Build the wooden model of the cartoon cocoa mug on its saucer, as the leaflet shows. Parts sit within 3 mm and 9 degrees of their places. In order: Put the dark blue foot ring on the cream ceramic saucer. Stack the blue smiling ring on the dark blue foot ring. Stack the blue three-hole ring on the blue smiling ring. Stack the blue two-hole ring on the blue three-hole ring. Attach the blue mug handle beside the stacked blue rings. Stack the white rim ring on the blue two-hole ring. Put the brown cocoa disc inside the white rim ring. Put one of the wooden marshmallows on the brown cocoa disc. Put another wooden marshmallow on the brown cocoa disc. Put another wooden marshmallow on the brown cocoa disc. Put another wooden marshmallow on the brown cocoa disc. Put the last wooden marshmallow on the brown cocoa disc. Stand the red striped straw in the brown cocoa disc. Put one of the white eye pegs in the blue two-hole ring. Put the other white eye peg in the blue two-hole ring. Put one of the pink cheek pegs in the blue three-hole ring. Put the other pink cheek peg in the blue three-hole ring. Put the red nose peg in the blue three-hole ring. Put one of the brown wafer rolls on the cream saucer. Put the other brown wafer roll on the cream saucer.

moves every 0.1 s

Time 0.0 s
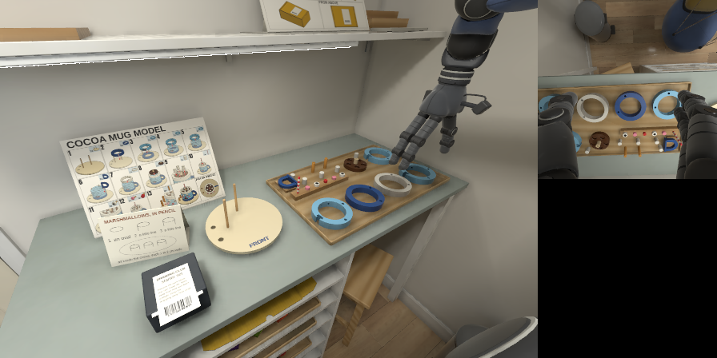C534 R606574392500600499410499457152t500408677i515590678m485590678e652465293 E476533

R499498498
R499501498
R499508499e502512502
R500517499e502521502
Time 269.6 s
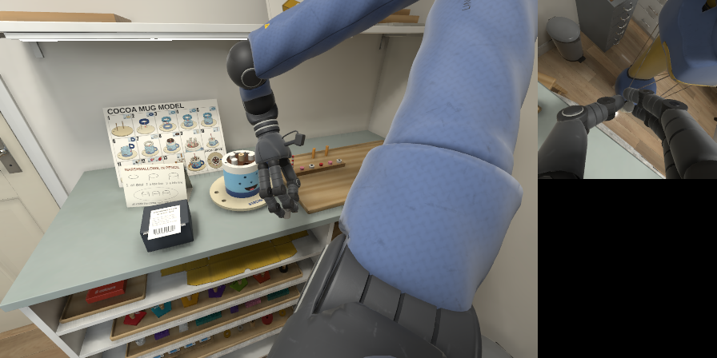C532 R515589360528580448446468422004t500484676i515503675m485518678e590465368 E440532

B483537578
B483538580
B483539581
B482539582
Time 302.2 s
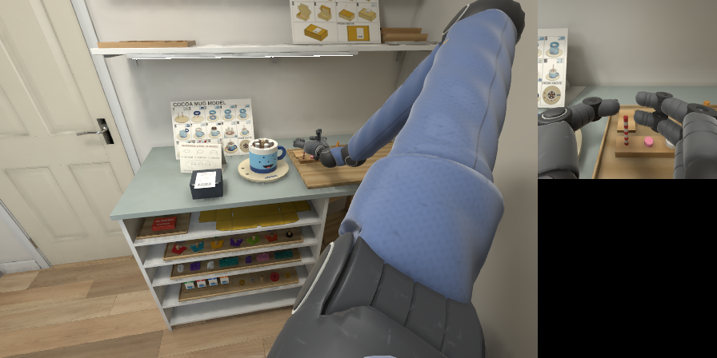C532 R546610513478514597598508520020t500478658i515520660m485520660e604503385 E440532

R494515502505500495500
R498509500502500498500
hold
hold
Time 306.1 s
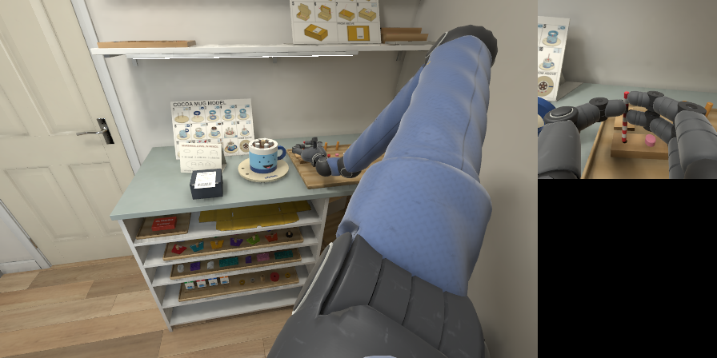C532 R545617515480508598598500520001t500486658i515509660m485509660e603511390 E440532

R500491498
hold
hold
hold
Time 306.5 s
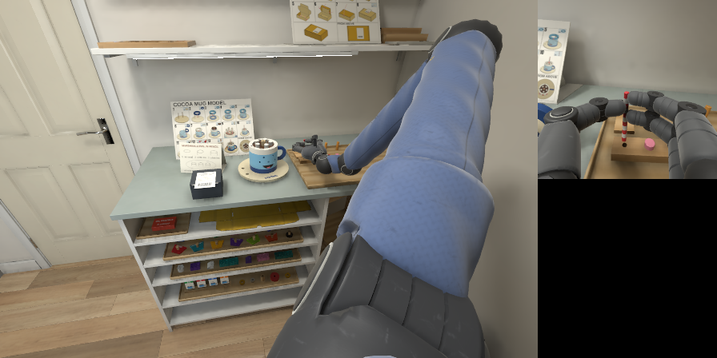C532 R545614515480508598598500520001t500486658i515509660m485509660e603509389 E440532

R500489498
R498478497500498500500
R491465495501494500500
R483457492501490501500
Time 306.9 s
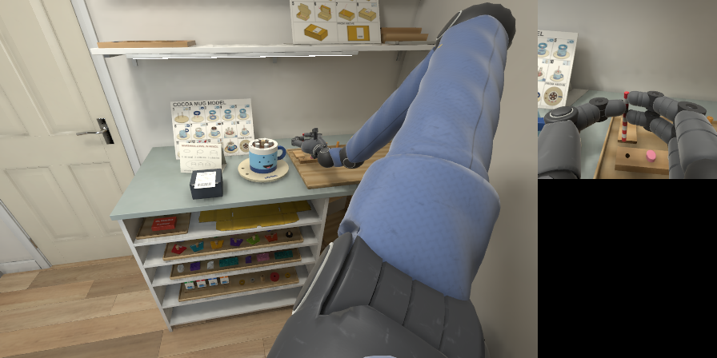C532 R543607514476508597597500524001t500486658i515509660m485509660e603503386 E440532

R473455489501485501500
R464459486501480501500
R457465484501476501500
R453470483502473502500
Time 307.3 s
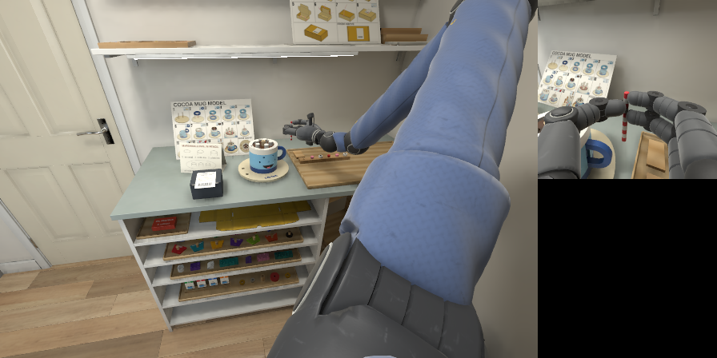C532 R525588508447506585585501553001t500486658i515509660m485509660e602493380 E440532

R451476483502472502500
R451481483502471502500
R453486483501473502500
R458491485501476502500
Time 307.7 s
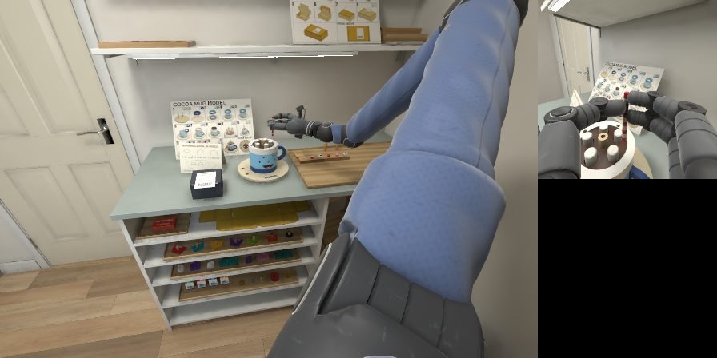C532 R503581500419503559559501581001t500486658i515509660m485509660e601495383 E440532

R468495488501481502500
R479497492501487501500
R490499495500493501500
R496498497
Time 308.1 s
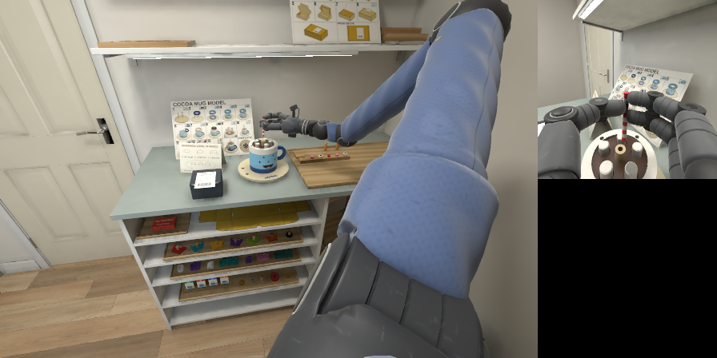C532 R496581497411501545545502589001t500486658i515509660m485509660e600500386 E440532

hold
hold
hold
R501500498501499500500
R501502497
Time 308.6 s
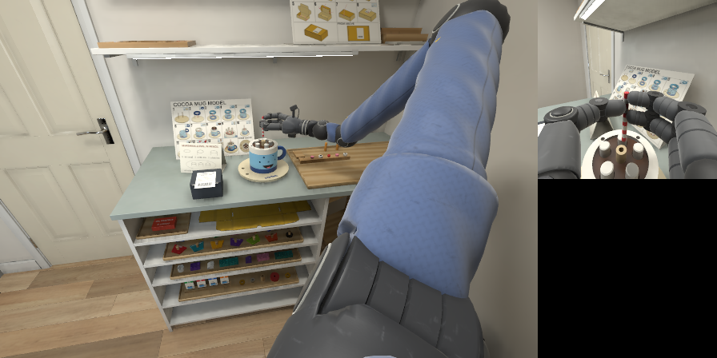C532 R495581497410501544544501590001t500486658i515509660m485509660e600501387 E440532

R500503497
R500503496
R500503496
R500503497501500500500
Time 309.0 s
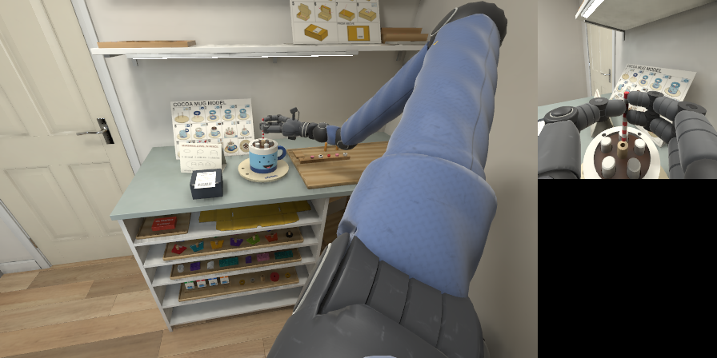C532 R495583496410501544544501590001t500486658i515509660m485509660e600503387 E440532

R500503497
R501503497
R501502497
R500502498
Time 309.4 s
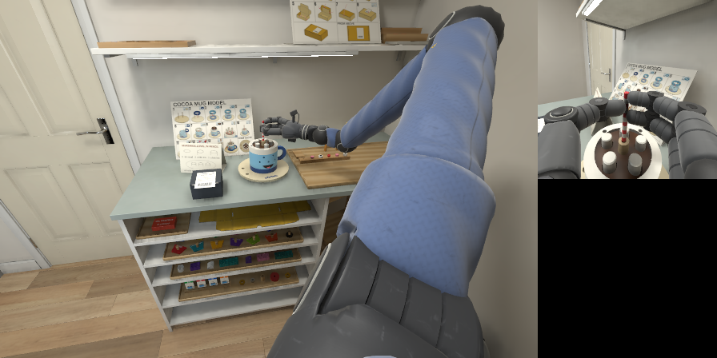C532 R495585495410501544544501590001t500486658i515509660m485509660e601504388 E440532

R500502498
R500502498
hold
hold
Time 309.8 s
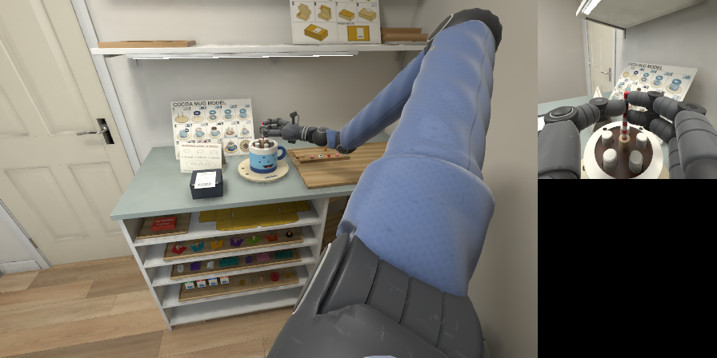C532 R495587495410501544544501590001t500486658i515509660m485509660e600505389 E440532

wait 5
R501502498
R501507498
R500509499
R500506499
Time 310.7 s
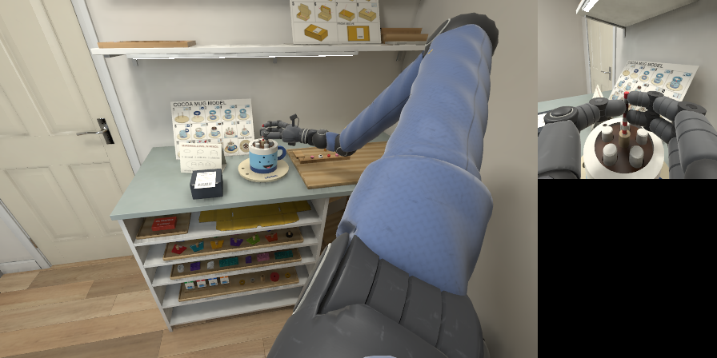C532 R495589495410501544544501590001t500486658i515509660m485509660e600507390 E440532

R501501498
hold
R500498498
R500498499
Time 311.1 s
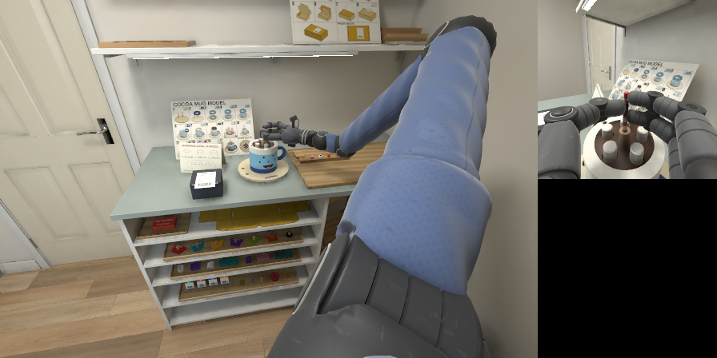C532 R495591495410501544544501590001t500486658i515509660m485509660e600508390 E440532

hold
hold
R501498497
hold
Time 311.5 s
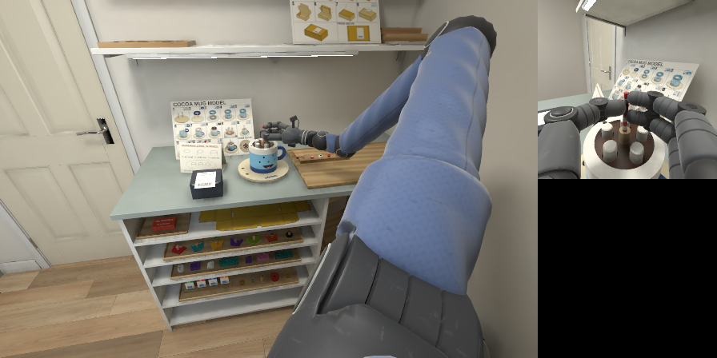C532 R496591495410501544544501590001t500486658i515509660m485509660e600508390 E440532

R502498498
R502498499
R502498500
hold
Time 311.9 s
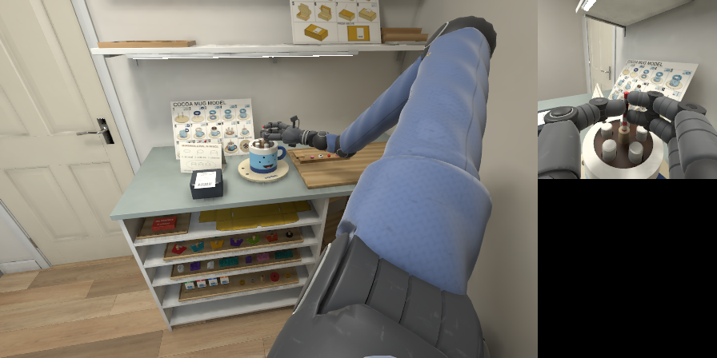C532 R496591495410500544544501590001t500486658i515509660m485509660e601508390 E440532

R501498500
R501498500
R500498500
R500498500
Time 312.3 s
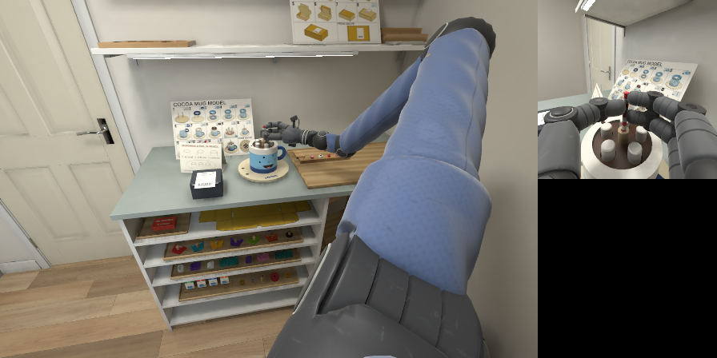C532 R496591496410500544544501590001t500486659i515509660m485509660e601508390 E440532

R500498500
R500498500
R499498499
hold
